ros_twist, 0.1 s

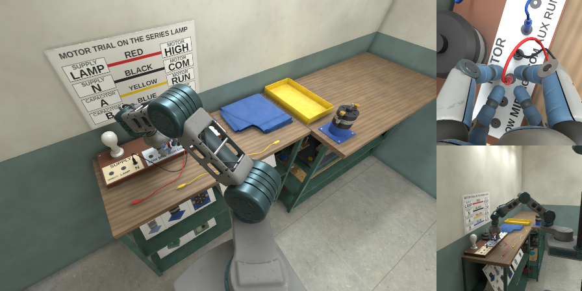R 673 57 59, 25 -33 -91, -88 31 -36, 28, tips 0 -24 158, 23 0 157, 0 23 157, -23 0 158. Base. Camera 11 129 749, 60 -29 -74, -44 -90 0

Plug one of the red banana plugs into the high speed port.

twist: {linear: {x: 0.004, y: -0.007, z: -0.004}, angular: {x: 0.92, y: 0.15, z: -0.61}}
gripper: {position: 0.028}
thumb: {thumb_x: 0.000, thumb_y: 0.000, thumb_z: 0.000}
index: {index_x: 0.000, index_y: 0.000, index_z: 0.000}
middle: {middle_x: 0.000, middle_y: 0.000, middle_z: 0.000}
ring: {ring_x: 0.000, ring_y: 0.000, ring_z: 0.000}
cmd_vel: {linear: {x: 0.000, y: 0.000}, angular: {z: 0.00}}
